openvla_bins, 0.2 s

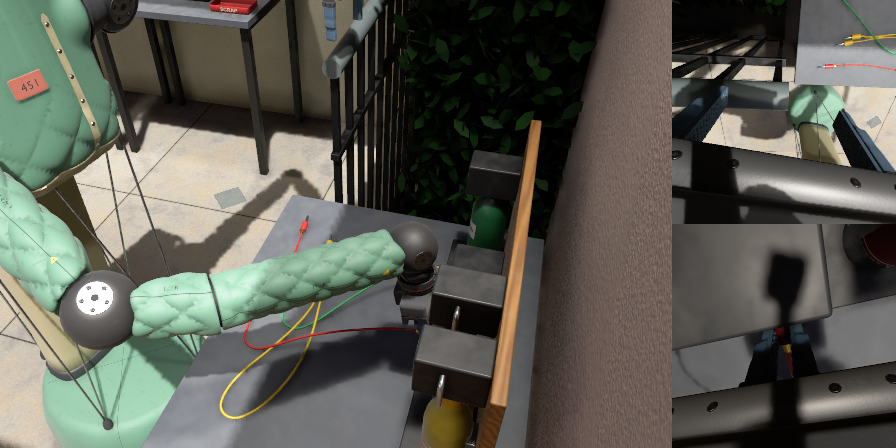R 172 201 1142, 21 78 60, -31 63 -71, 14. L 19 -433 1302, 3 75 66, -48 59 -65, 110. Base. Camera 993, -3 -75 -66

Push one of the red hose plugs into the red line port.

127 127 128 128 128 128 0 127 127 128 128 128 128 255 128 128 128
